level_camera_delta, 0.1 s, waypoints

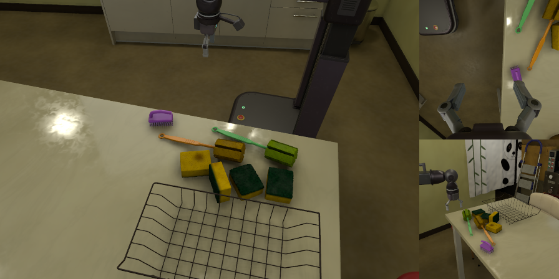R -2 552 821, 0 100 0, -25 0 -97, 70. Camera 801, 0 77 63, 100 0 0

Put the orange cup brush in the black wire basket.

R500521500
